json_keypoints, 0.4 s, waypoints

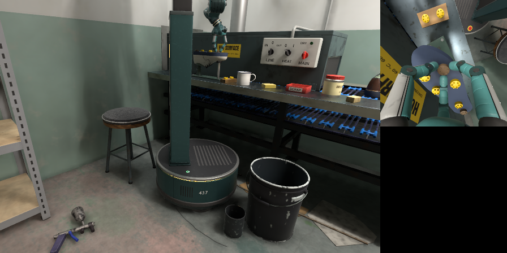R 164 339 885, 0 0 -100, -96 27 1, 27, tips 0 -22 152, 19 11 153, -19 11 152. Base. Camera -197 -1219 910, 11 93 -35, 99 -11 3
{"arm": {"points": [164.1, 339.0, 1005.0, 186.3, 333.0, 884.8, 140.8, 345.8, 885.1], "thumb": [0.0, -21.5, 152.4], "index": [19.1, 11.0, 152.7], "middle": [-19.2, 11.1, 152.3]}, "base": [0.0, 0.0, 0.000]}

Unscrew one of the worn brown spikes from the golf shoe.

{"arm": {"points": [164.0, 339.1, 1003.8, 176.6, 333.6, 883.7, 150.4, 345.0, 883.8], "thumb": [0.0, -15.3, 150.1], "index": [10.8, 6.0, 149.3], "middle": [-11.1, 6.3, 149.5]}, "base": [0.3, 0.0, 0.000]}
